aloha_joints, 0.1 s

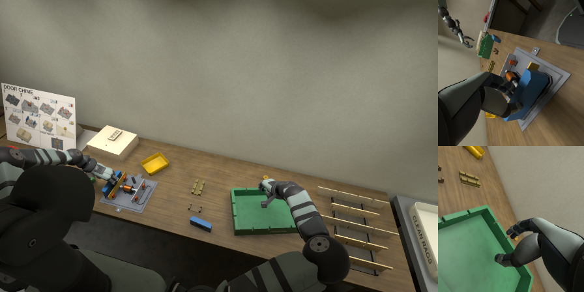R joints 133 53 24 93 20 -17 -74, 558 -333 153, 0 0 -100, 86 51 0, 45, tips 12 10 104, 20 68 105, 5 69 105, -8 34 55. L joints 122 47 -1 83 -21 -44 -122, 492 362 61, 25 -1 -97, 1 100 -1, 16, tips 12 -23 104, 20 -52 105, 4 -52 105, -8 -36 47. Torso joints 781. Base. Camera 13 -242 972, 67 14 -72, 26 -97 5
[2.126, 0.819, -0.011, 1.446, -0.360, -0.772, -2.136, 0.20, 0.012, -0.023, 0.104, 0.020, -0.052, 0.105, 0.004, -0.052, 0.105, -0.008, -0.036, 0.047, 2.324, 0.917, 0.419, 1.620, 0.350, -0.304, -1.299, 0.56, 0.012, 0.010, 0.104, 0.020, 0.068, 0.105, 0.005, 0.069, 0.105, -0.008, 0.034, 0.055, 0.781, 0.000, 0.000, 0.000]

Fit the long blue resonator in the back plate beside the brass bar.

[2.109, 0.819, -0.001, 1.433, -0.365, -0.774, -2.133, 0.01, 0.014, -0.045, 0.096, 0.018, -0.041, 0.101, 0.004, -0.040, 0.100, -0.008, -0.035, 0.047, 2.325, 0.918, 0.418, 1.621, 0.350, -0.304, -1.300, 0.56, 0.012, 0.010, 0.104, 0.020, 0.068, 0.105, 0.005, 0.068, 0.106, -0.008, 0.034, 0.055, 0.781, 0.000, 0.000, 0.000]
